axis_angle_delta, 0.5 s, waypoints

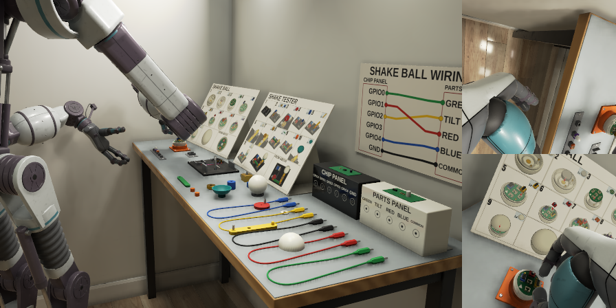R 688 -212 70, 8 -1 -100, 55 -83 5, 9, tips 24 38 133, 26 80 136, 9 54 93. L 583 -17 33, -6 -99 -10, -24 -9 97, 119, tips 22 14 152, 30 -130 154, 6 -130 154. Base. Camera -1018 -940 424, 94 27 -23, 27 -96 0

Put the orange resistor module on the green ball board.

right position: -8.3 3.4 -1.1; rotation: 0.18 0.92 -0.36 4.0; gripper: 0.9; thumb: 0.0 0.0 0.0; index: 0.0 0.0 0.0; middle: 0.0 0.0 0.0
left position: 0.0 0.0 0.0
